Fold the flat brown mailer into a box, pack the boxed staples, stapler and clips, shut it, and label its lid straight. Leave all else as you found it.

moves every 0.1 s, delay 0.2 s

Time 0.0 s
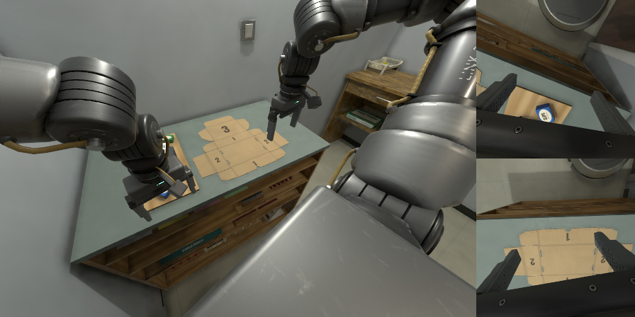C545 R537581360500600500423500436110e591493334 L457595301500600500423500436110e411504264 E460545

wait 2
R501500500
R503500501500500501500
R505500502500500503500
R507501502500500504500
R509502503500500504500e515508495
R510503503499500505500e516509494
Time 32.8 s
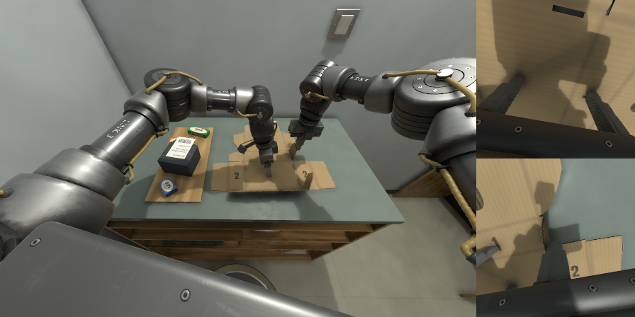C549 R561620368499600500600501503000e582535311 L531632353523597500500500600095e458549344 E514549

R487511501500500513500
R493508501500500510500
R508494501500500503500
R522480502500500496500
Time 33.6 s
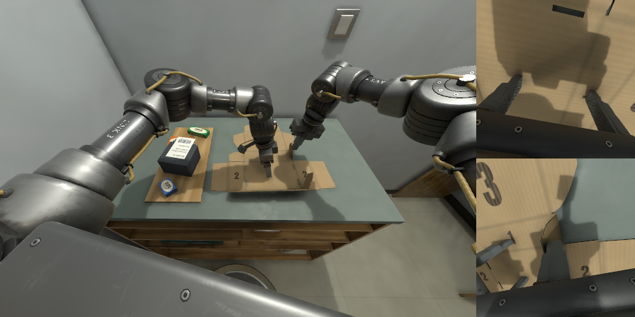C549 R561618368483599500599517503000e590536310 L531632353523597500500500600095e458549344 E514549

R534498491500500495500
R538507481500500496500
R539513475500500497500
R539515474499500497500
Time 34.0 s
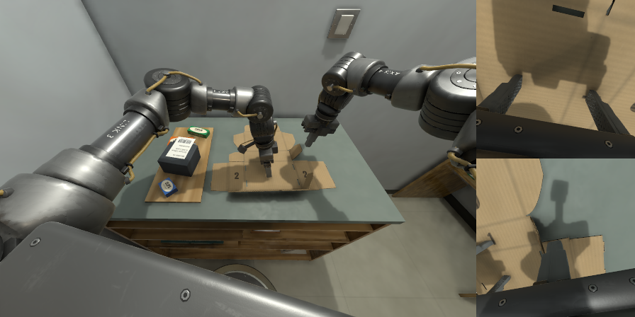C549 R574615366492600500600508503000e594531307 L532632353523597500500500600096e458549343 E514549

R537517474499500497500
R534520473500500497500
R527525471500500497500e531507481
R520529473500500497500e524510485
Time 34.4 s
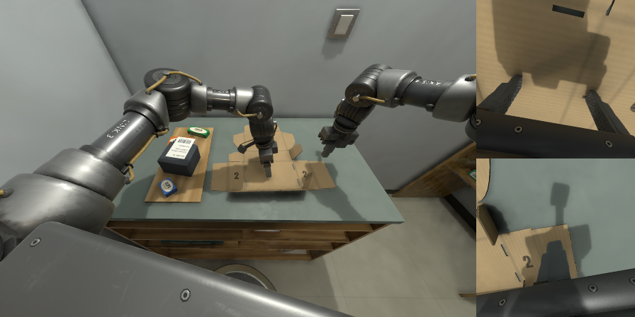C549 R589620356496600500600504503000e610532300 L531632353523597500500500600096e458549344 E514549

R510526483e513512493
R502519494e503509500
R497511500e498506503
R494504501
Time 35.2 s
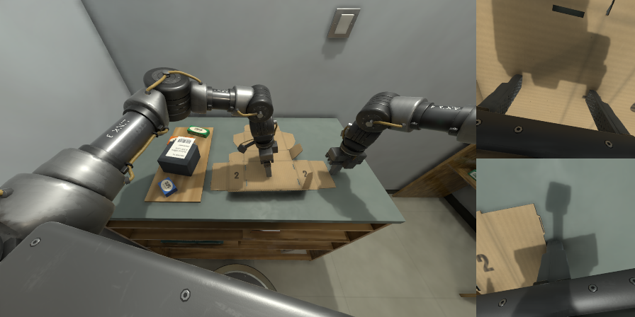C549 R596632345500600500600500503000e620537295 L531631353523597500500500600096e458548344 E514549

hold
R497499501
R497496501
R496493501
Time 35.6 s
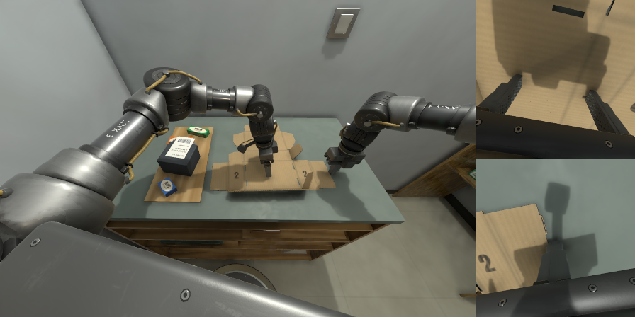C549 R595632345501600500600499503000e620537295 L531631353522597500500500600096e457548344 E514549

R495491501
R493490501
R492489501
R490489501
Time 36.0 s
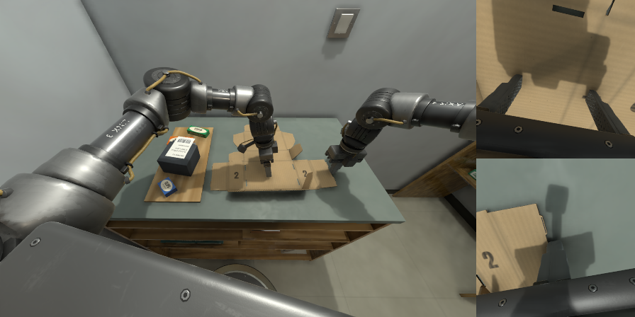C549 R595629345501600500600499503000e619535295 L531631353522597500500500600096e457548344 E514549

R487488502
R484489502
R482490502
R479492502
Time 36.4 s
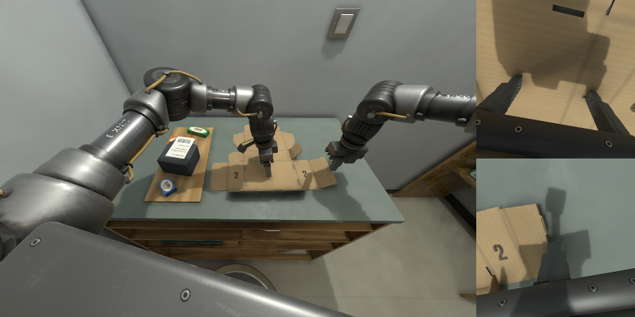C549 R593624345502600500600498502000e619532295 L531631353522598500500500600096e457548344 E514549

R477495501
R475498501
R476499501
R478493502
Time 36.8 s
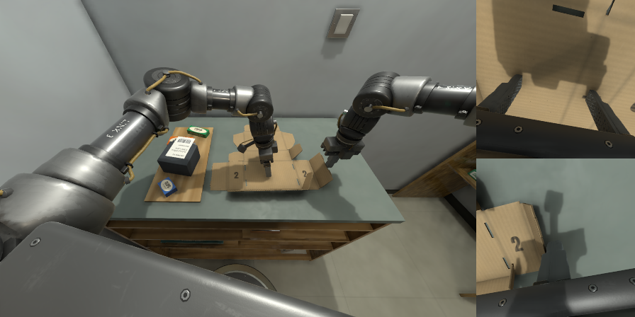C549 R586620344501600500600499503000e616529296 L531631353522597500500500600096e458548344 E514549

R478489501
R477487501499500503500
R476487501499500506500
R472488501500500509500
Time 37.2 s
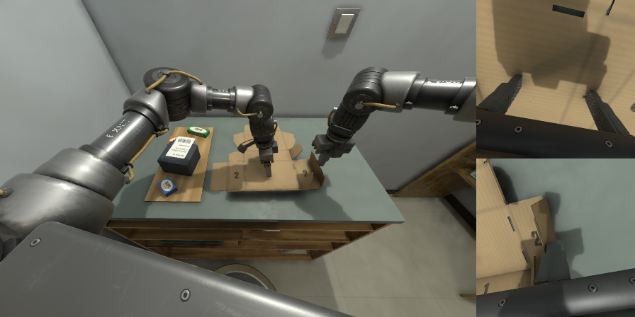C549 R577617344500600500600500503000e612528298 L531631353523597500501500600096e457548344 E514549

R469489501500500510500
R466494501500500510500
R462499501500500510500e495505504
R460508501499500510500
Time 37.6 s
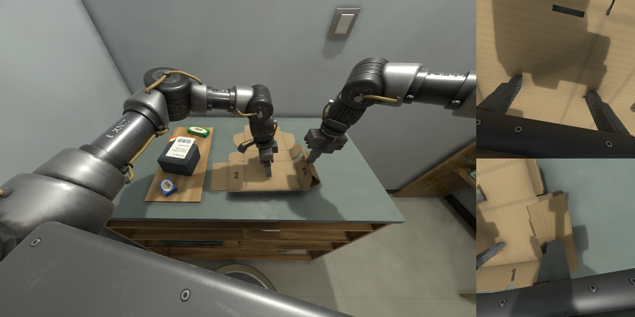C549 R565611344489599500599511503000e611527298 L531631353523597500500500600096e457548344 E514549

R464512501499500508500
R484499501500500503500
R505481502500500498500
R517469502500500496500
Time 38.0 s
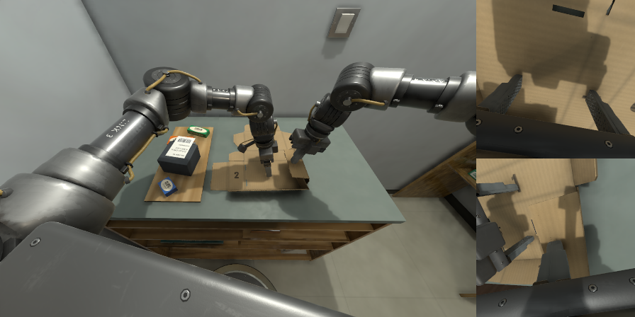C549 R550613343477597499597523503000e608530301 L531631353523597500500500600096e458548344 E514549

R518469501500500496500
R512480501500500497500
hold
hold
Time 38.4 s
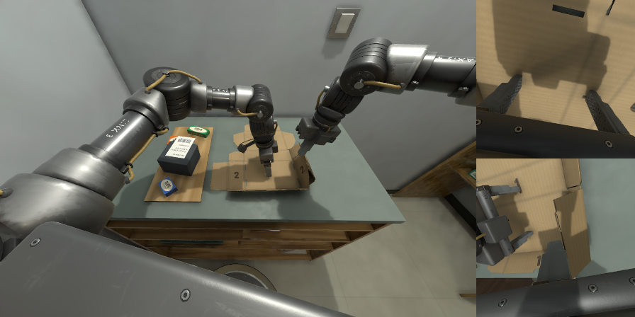C549 R555601344482598500598518503000e608522299 L531631353523597500500500600096e458548344 E514549

hold
hold
hold
R501501502
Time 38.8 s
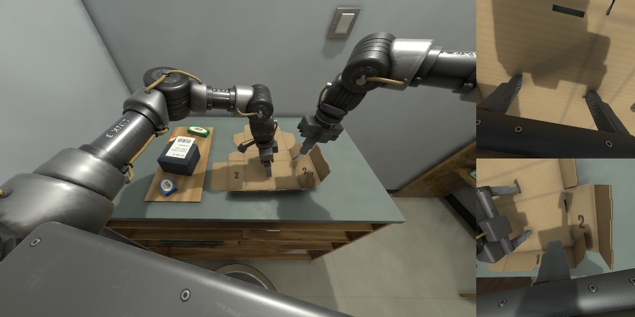C549 R556600344483599499598517503000e608521298 L531631353523597500500500600096e458548344 E514549

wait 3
R499505504499508500540 L499492502500498500500
R497509507498516500540 L497474504500497501460
R496511508497520499540 L492460501501497503460
R495510507497520499540 L484461491501499506460e498461496
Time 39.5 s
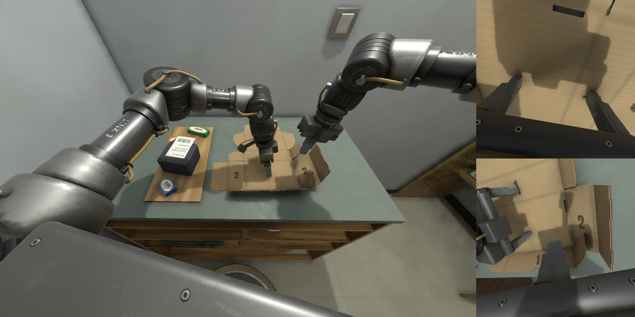C549 R556601344483598500598517499000e608521298 L531630353522598500500500600096e457548344 E514549

R496510505497519499500 L479467483501500507460e499454493
R497511505497519499500e494503504 L477473478500500508460e497456492
R498512505497519499500e494500503 L475482473500500508460e496465492
R499512504497520499500e496503503 L473489470500500509460e497469491
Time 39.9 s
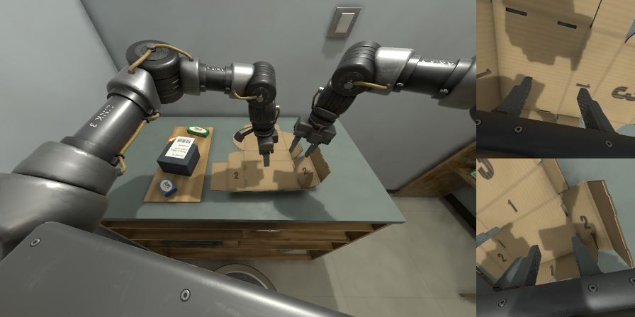C549 R554605347484599500594515471050e605526301 L525615350516599502497499600061e456533342 E514549

R500513503498520500500e499509503 L471495467500500509468e497478493
R500513502498519500500 L472497466500500509500e498484495
R501513501497520499500 L474498465500500508500e502482493
R501513501497520499500 L477500465500500508500e508481491
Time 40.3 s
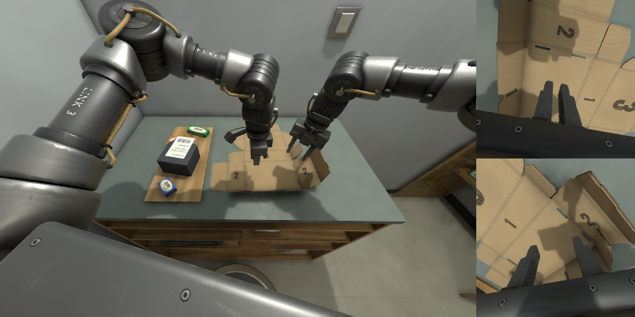C549 R553610349485599500583513445050e603527302 L515609338504600502497498600003e454520338 E514549

R501513501497519499500 L482505462500500508500e516489492
R501513501497519499500 L489509460500500509500
R501513502497520500500 L497512461500500509500
R501514502498520500500 L502514464500500508500
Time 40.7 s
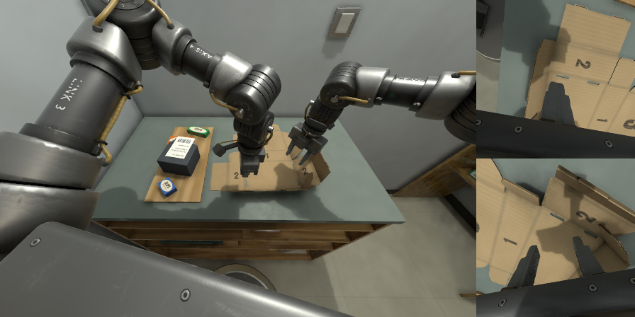C549 R554616349486599500564509424050e603532304 L505610324493600503497497600000e457514335 E514549

R502513502498519499500 L503510477
R501512501497519499500e498507502 L501504491
R500512501497519499500e496502502
R500513501497519499500e497505502
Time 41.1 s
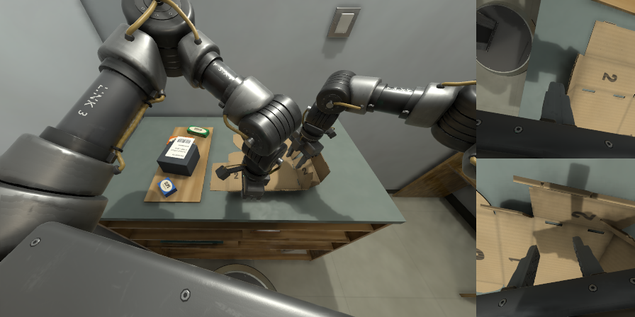C549 R554622350487599500537505407050e601538305 L504615310483598504498496600000e469516333 E514549

R501513501497520499500e498509502
R503513501497519500500
R505512501499512500500
R507511501
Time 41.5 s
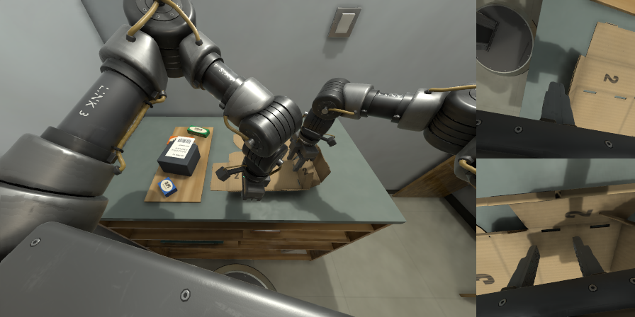C549 R555627350488599499509501400050e601541306 L505614310483598503498496600000e470516333 E514549

R510507500
R513503500
R521500500
R523500501500500500540
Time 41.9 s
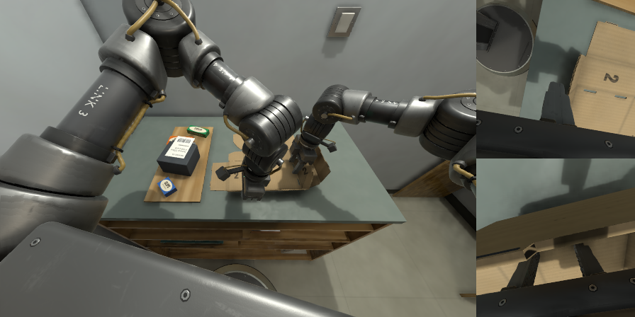C549 R557631351488599500502500400050e602543305 L505614310483598503498496600000e470516333 E514549

R498497504499500503540
R466495508499500505540
R445493510500500507538
R445494509500500507500
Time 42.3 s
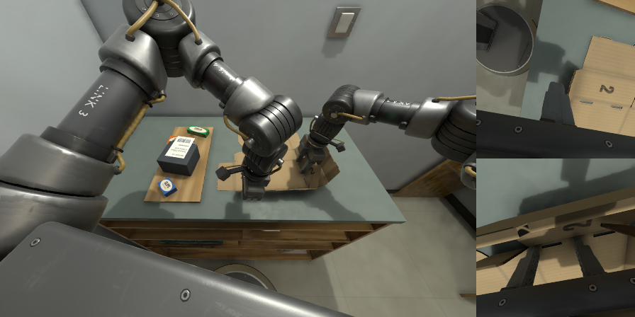C549 R563630351486599500502500400058e605543304 L505614310483598503498496600000e469516333 E514549

R465501505
R488510502
R501514500 L502500500500500501500
R501514500 L501500500
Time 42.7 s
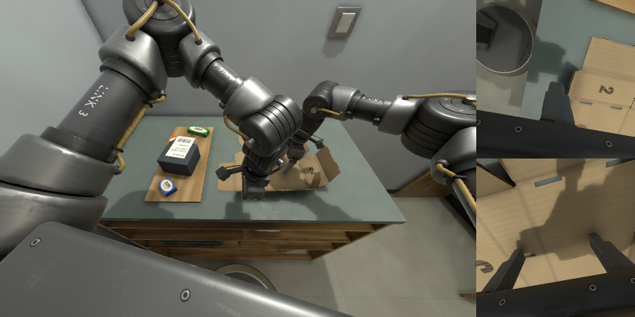C549 R544629355478598499503499400096e596545308 L505614310483599503498496600000e470516333 E514549

R500512499
hold
hold
hold
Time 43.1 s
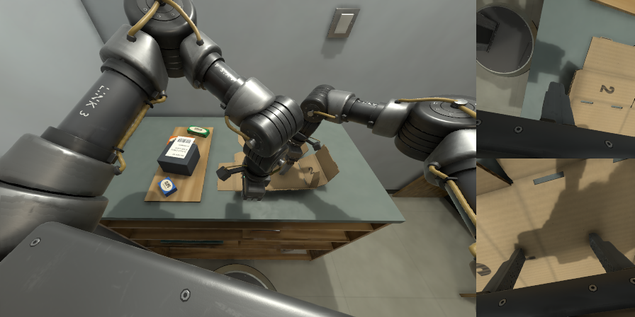C549 R543631356478597500503500400095e595547310 L505614310482598503498496600000e470516334 E514549

hold
hold
hold
L501501503
L501501504
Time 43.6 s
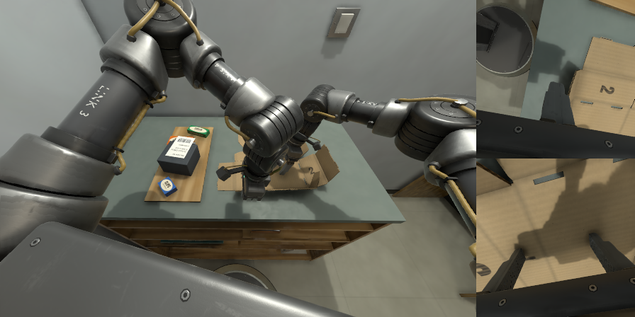C549 R543631356478598500503500400095e595547309 L505614310482598503498496600000e470516333 E514549

hold
L500500502
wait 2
L500518501500499500500
L498532503500498499500
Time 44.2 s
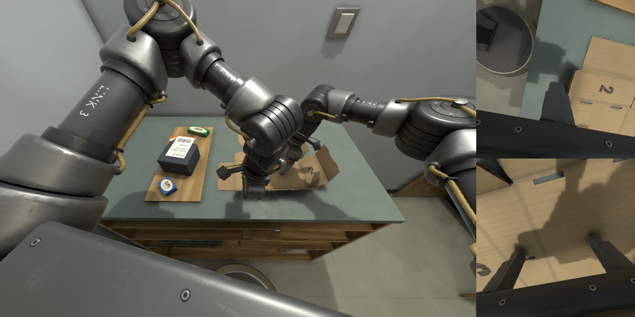C549 R543631356478598500503500400095e595547309 L505614310482598503498496600000e470516333 E514549

L495524517500499497500
L493503533500500494500e468500511
L500491540500500491500e462492509
L511491540500500490500e471495506
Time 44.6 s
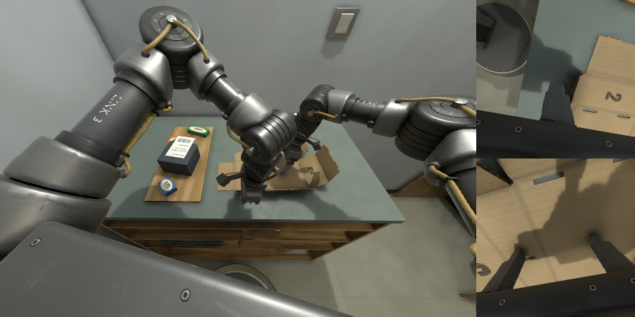C549 R543631356478597500503500400095e594547309 L503622314485599503496496600000e465522337 E514549

L525494534500501491500
L532497524500501493500
L531500512500500496500
L524502505
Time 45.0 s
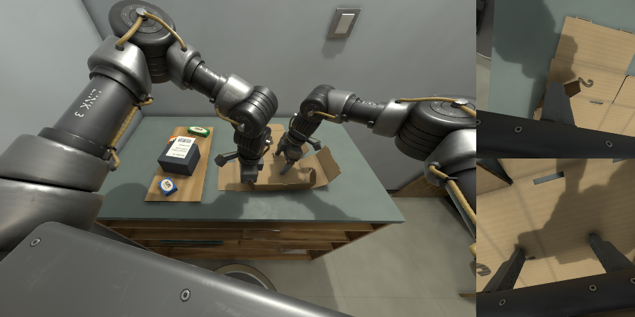C549 R544631356478598500503500400095e595547309 L508619327496600503496497600000e458521339 E514549

L516503501
L510502500500501500500
L502493501500508500500
L496484503500515500500
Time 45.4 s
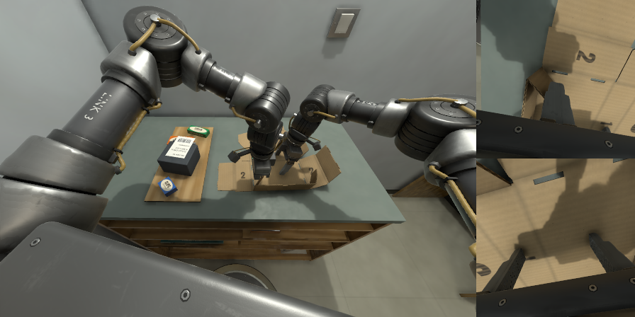C549 R543631356478598500503500400095e595547309 L517619330500600503496497600000e464523338 E514549

L491481507500519500500
L488484510499520500500
L485489514499520500500e482486499
L483495517499520501500
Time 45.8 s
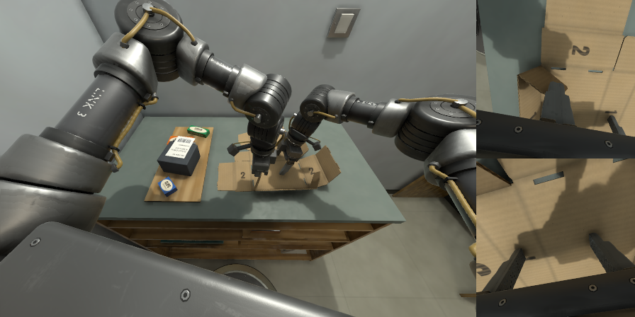C549 R543631356478598500503500400095e595547309 L516614331500600504514496599000e462519337 E514549

L483500519500520501500
L483503520500520500500
L483505520500520500500
L484505520499519500500
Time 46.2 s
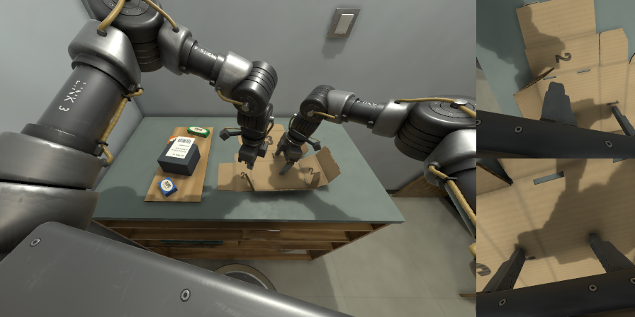C549 R543631356478598500503500400095e595547309 L510611337500600503542497591000e454515337 E514549

L484505519499519501500
L485506519500520501500
L485508519500520501500
L486509520499520500500e491501501
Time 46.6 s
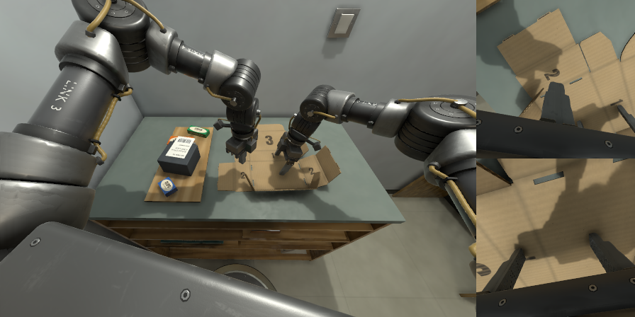C549 R543631356478598500503500400095e595547309 L503613344501600502565498576000e447516338 E514549

L488511520499520500500
L489513520500520500500
L491515519500519501500
L493517519500519501500
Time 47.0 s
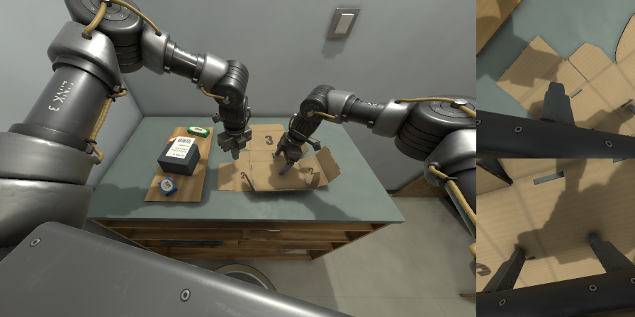C549 R543631356478598500503500400095e595547309 L496617352501600501586499551000e443517339 E514549

L495518519500520500500e498517506
L495518518500520500500e498518506
L495519518500520500500e500517505
L496519517500519501500e501519505
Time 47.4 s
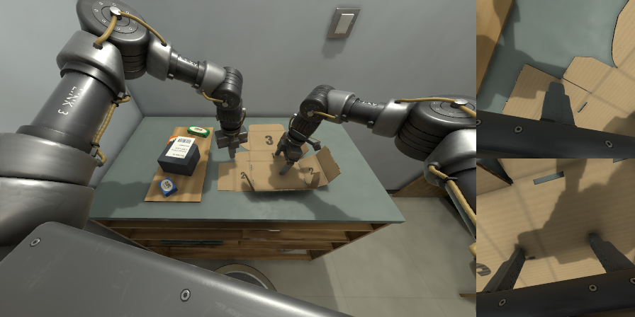C549 R543631356478598500503500400095e594547309 L493623360501600501597499525000e442523342 E514549

L499518511500512500500e501519505
L502516505e502516504
L504511502e504509502
L505505501
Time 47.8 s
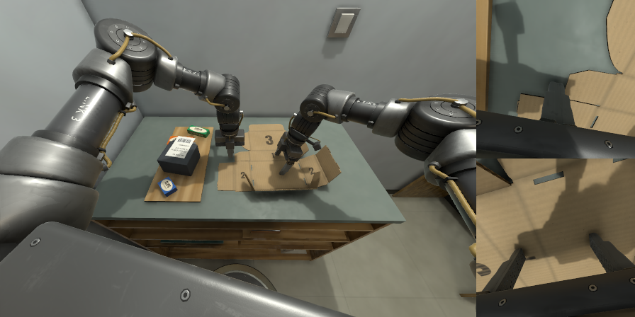C549 R543631356478598500503500400095e595547309 L492631365500600500600500504000e443530343 E514549

L507501502500500500500
L508501502
hold
hold
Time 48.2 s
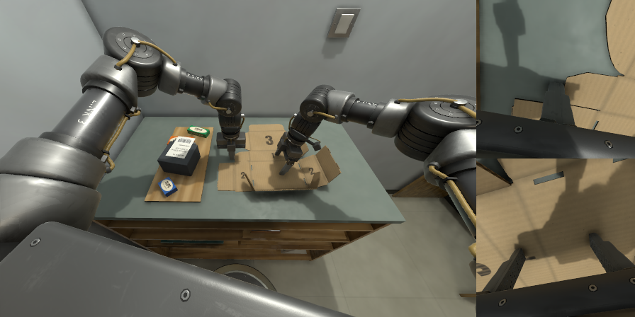C549 R543631356478598500503500400095e595547310 L494632365500600500600500504000e445531344 E514549

L505498502
L505495502
L506492502
L507491502
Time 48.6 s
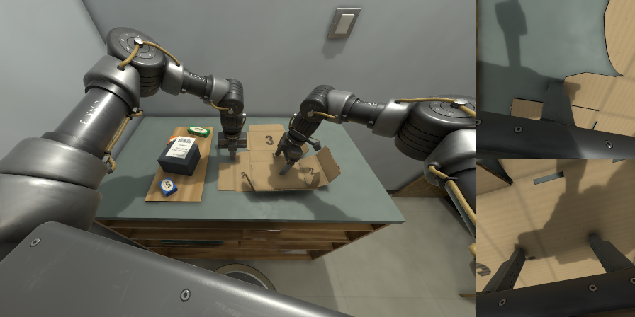C549 R544631356478598500503500400095e595547309 L494632365499600500600501504000e446531343 E514549

L509489502
L510488502
L513487502
L515487502
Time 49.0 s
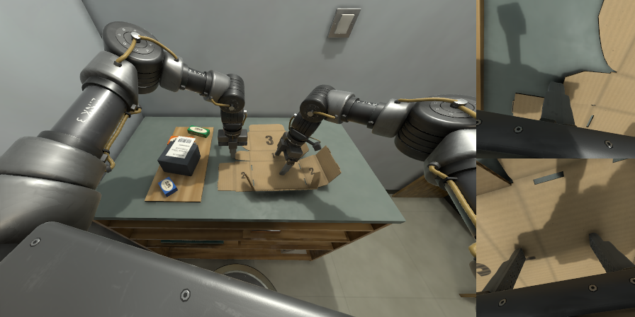C549 R544631356479598500503500400095e595547309 L495627365499600500600501504000e447528343 E514549

L518488502
L520489502
L523492502
L525496502
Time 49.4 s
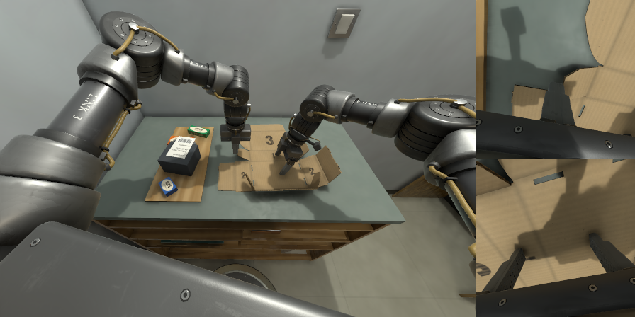C549 R544631356479598500503500400095e595547310 L498622365499600500600501504000e449525342 E514549

L525501502
L522500503
L521504503500500496500
R500512499 L521508503500500492500
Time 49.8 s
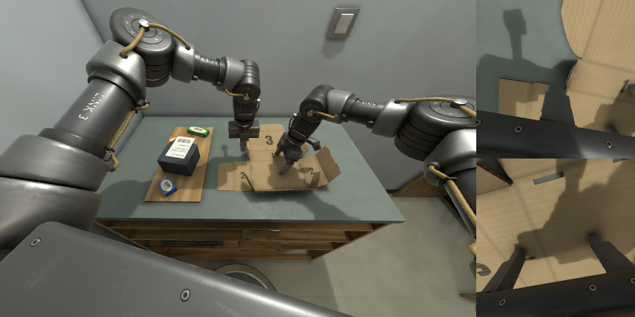C549 R543631356478598500503500400095e594547309 L506619365500600500600500504000e455524340 E514549

L520511502500500488500
L518511502500500487500
L514511502500500487500
R500512499 L509507502500500490500
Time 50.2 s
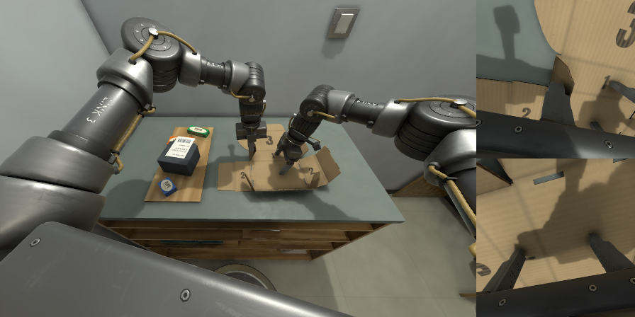C549 R543631356478598500503500400095e594547309 L515621366509600501599491504000e456528341 E514549

L494494501500500497500e486493500
L479481501500500504500
L471478501500500508500
L470484501499500508500
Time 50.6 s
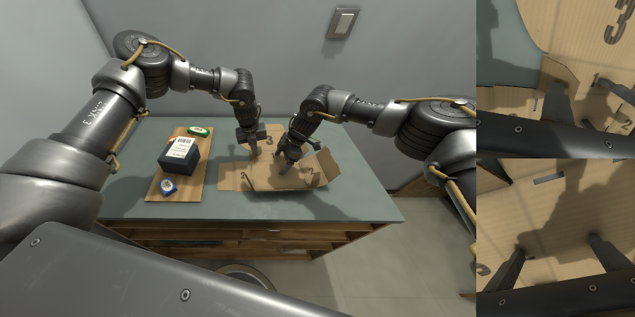C549 R543631356478598500503500400095e595547309 L516621365521598501598479503000e448528342 E514549

R500512499 L470489501499500507500
L470491499499500506500
L467499489500500505500
L465508479500500504500
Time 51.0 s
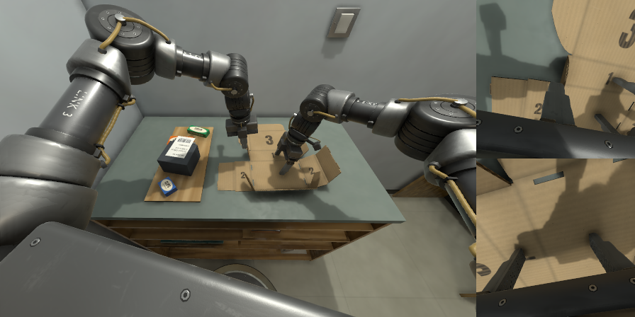C549 R543631356478598500503500400095e595547309 L505615365512599501599488504000e444522341 E514549

L463514474499500503500
L464514474499500503500e472501499
L466517473499500504500e476502499
L470519471499500504500e481504499
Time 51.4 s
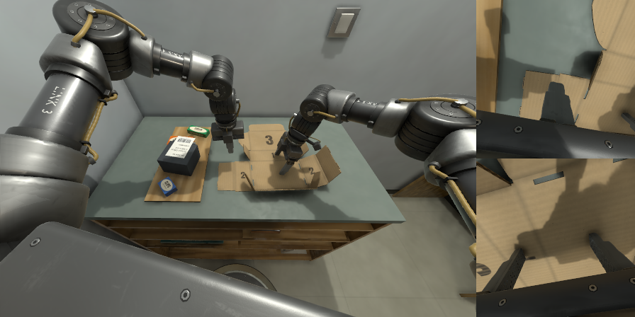C549 R543631356478598500503500400095e595547309 L491616357506600501600493504000e433521341 E514549

L476525470499500503500e487510501
L482529473500500503500e495516504
L492527483e503516505
L499521494e504515505
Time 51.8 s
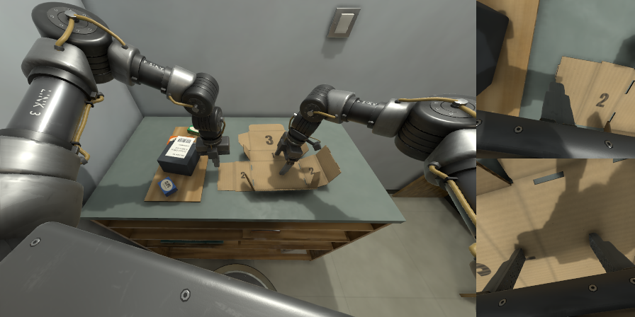C549 R543631356478598500503500400095e595547310 L478624345502600500600498504000e425523340 E514549

L504511501e506508503
L506504502
L508501502
L509501502
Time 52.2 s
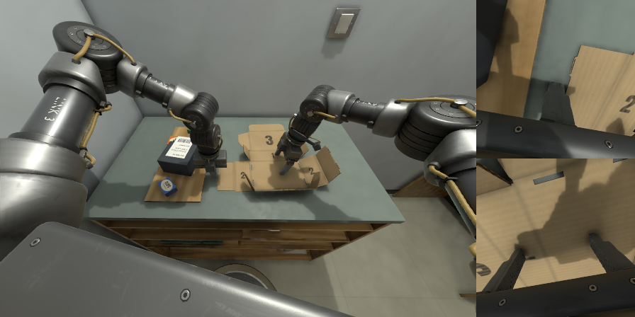C549 R543631356478598500503500400095e595547309 L476632340500600501600500504000e426529342 E514549

hold
hold
hold
L505498502
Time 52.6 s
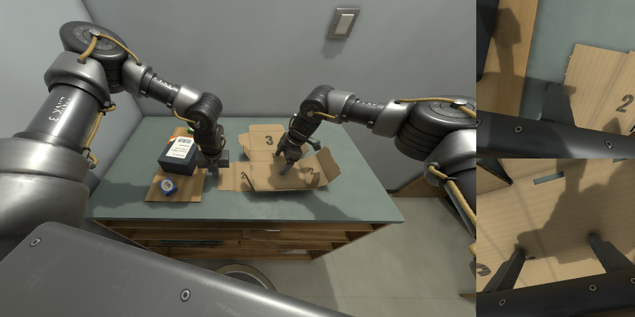C549 R544631356478598500502500400095e595547309 L478632340499600501600500504000e428529343 E514549

L505496502
L506493502
L506491502
L508490502
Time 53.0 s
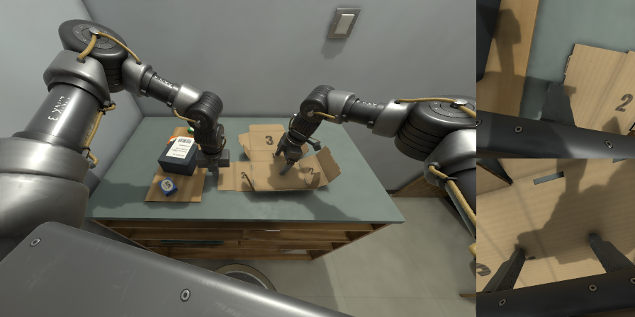C549 R544631356478598500503500400095e595547309 L478631340499600500600501504000e429528342 E514549

L509489502
L512488502
L514487502
L517488503
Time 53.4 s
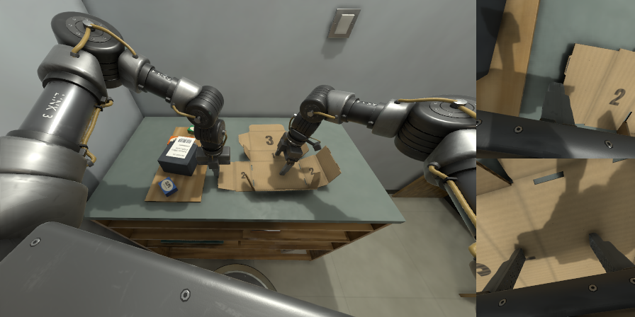C549 R544631356479598500503500400095e595547309 L480626340499600500600501504000e429524341 E514549

L520490503
L523492503
L525495503
L526498503
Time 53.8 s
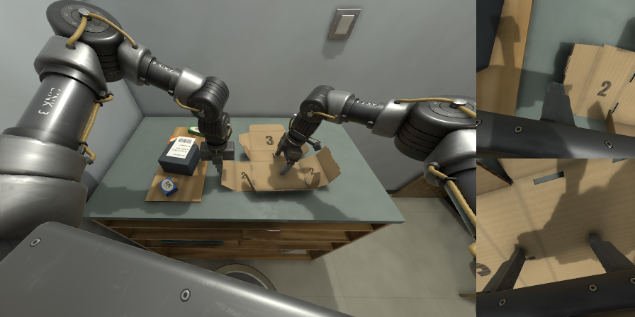C549 R544631356479598500503500400095e595547310 L483621341498600500600502504000e432522341 E514549

L524498503
L523492503
L522489503
R500512499 L524487503500500497500e511491496
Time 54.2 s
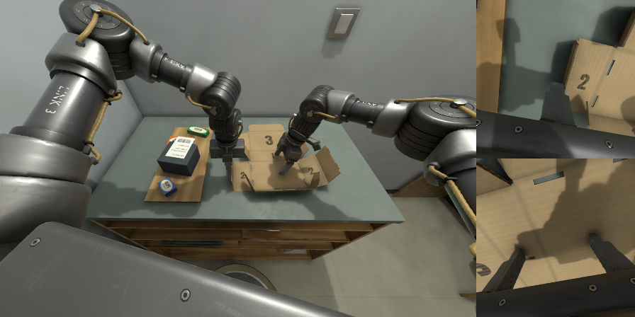C549 R543631356478598500503500400095e594547309 L492619341500600500600500504000e438520341 E514549

L525487503500500494500e505493497
L529488503500500491500e502495498
L532490503500500490500
R500512499 L536494503500500490500
